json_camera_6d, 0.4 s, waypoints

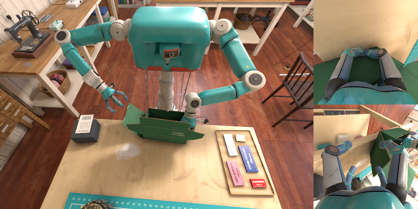R -216 3 855, 64 68 36, 43 6 -90, 82, tips 0 -48 123, 48 0 123, 0 48 123, -48 0 123. L 165 171 809, -6 89 45, 58 40 -71, 12, tips 0 7 121, 7 0 120, 0 -19 120, -18 0 121. Base. Camera 1683, -2 -58 -81
{"right": {"position": [-0.216, 0.003, 0.855], "rotation": [0.636, -0.728, 0.256, 0.435, 0.064, -0.898], "gripper": 0.082, "thumb": [0.000, -0.048, 0.123], "index": [0.048, 0.000, 0.123], "middle": [0.000, 0.048, 0.123], "ring": [-0.048, 0.000, 0.123]}, "left": {"position": [0.165, 0.171, 0.809], "rotation": [0.815, -0.215, 0.538, 0.576, 0.404, -0.710], "gripper": 0.012, "thumb": [0.000, 0.007, 0.121], "index": [0.007, 0.000, 0.120], "middle": [0.000, -0.019, 0.120], "ring": [-0.018, 0.000, 0.121]}, "base": [0.000, 0.000, 0.000]}

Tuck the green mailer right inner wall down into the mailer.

{"right": {"position": [-0.185, 0.019, 0.868], "rotation": [0.636, -0.728, 0.256, 0.436, 0.065, -0.898], "gripper": 0.082, "thumb": [0.000, -0.047, 0.123], "index": [0.048, 0.000, 0.123], "middle": [0.000, 0.048, 0.123], "ring": [-0.048, 0.000, 0.123]}, "left": {"position": [0.166, 0.173, 0.813], "rotation": [0.815, -0.220, 0.535, 0.575, 0.408, -0.709], "gripper": 0.000, "thumb": [0.000, -0.002, 0.116], "index": [-0.005, 0.000, 0.113], "middle": [0.000, -0.008, 0.115], "ring": [-0.005, 0.000, 0.115]}, "base": [0.000, 0.000, 0.000]}
